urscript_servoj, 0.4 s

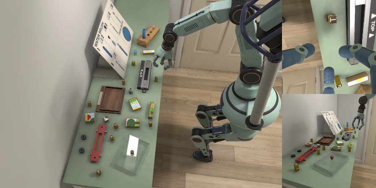R joints -2 8 112 0 41 29, 438 16 104, 13 1 -99, 88 -45 12, 40, tips 0 -33 145, 22 13 145, -22 13 145. Torso joints 187. Base. Camera 251 1000 1243, 17 -54 -82, -95 -30 0
servoj([-0.0346, 0.1465, 1.9598, -0.0066, 0.7141, 0.5069])
rq_move(184)
set_thumb([0.000, -0.033, 0.145])
set_index([0.022, 0.013, 0.145])
set_middle([-0.022, 0.013, 0.145])
set_torso([0.187])
set_base([0.000, 0.000, 0.0000])

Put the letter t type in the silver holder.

servoj([-0.1330, 0.3142, 1.7970, -0.0354, 0.8358, 0.5730])
rq_move(177)
set_thumb([0.000, -0.030, 0.146])
set_index([0.026, 0.015, 0.146])
set_middle([-0.026, 0.015, 0.146])
